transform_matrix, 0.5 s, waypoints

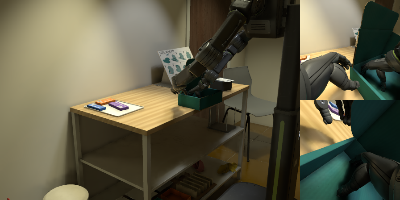R 426 62 814, 2 0 -100, 99 11 2, 78, tips 13 -6 104, 18 83 105, 3 86 105, -11 84 102, -23 83 88. L 435 163 902, -5 -71 -71, -94 27 -21, 44, tips 13 -11 105, 18 -68 105, 3 -68 106, -10 -68 102, -23 -69 92. Base. Camera -521 1587 1339, 62 -73 -27, -76 -64 -1
right matrix: -0.115 0.993 0.023 0.426 0.993 0.115 0.002 0.062 -0.001 0.023 -1.000 0.814; gripper: 0.078; thumb: 0.013 -0.006 0.104; index: 0.018 0.083 0.105; middle: 0.003 0.086 0.105; ring: -0.011 0.084 0.102; little: -0.023 0.083 0.088
left matrix: -0.334 -0.941 -0.045 0.435 -0.656 0.267 -0.706 0.163 0.676 -0.206 -0.707 0.902; gripper: 0.044; thumb: 0.013 -0.011 0.105; index: 0.018 -0.068 0.105; middle: 0.003 -0.068 0.106; ring: -0.010 -0.068 0.102; little: -0.023 -0.069 0.092
base: 0.000 0.000 0.000

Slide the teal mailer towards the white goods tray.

right matrix: -0.115 0.993 -0.018 0.425 0.993 0.115 0.001 0.059 0.003 -0.018 -1.000 0.802; gripper: 0.063; thumb: 0.014 0.001 0.105; index: 0.017 0.083 0.105; middle: 0.003 0.074 0.106; little: -0.023 0.084 0.088
left matrix: -0.273 -0.953 0.127 0.444 -0.674 0.095 -0.733 0.113 0.687 -0.286 -0.668 0.915; gripper: 0.041; index: 0.018 -0.062 0.105
